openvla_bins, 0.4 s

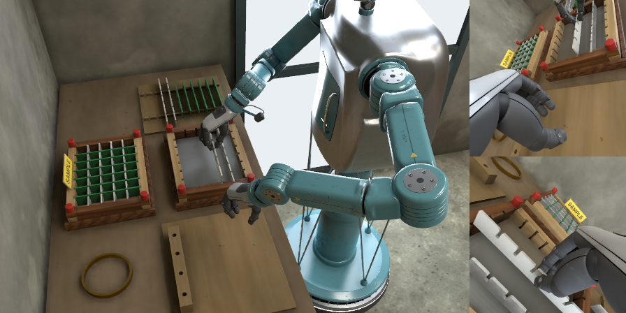R -65 -35 1451, -9 72 68, -94 16 -30, 1, tips 15 38 124, 21 55 126, 4 54 125. L 20 148 1192, 1 73 69, 80 41 -44, 33, tips 15 -23 124, 21 -71 125, 4 -71 126. Base. Camera 1065, 0 -73 -69

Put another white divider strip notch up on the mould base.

129 134 130 126 128 128 0 128 128 128 128 128 128 128 128 128 128 128 128 128 128 128 90 128 128 128 128 128 128 128 128 128 128 128 128
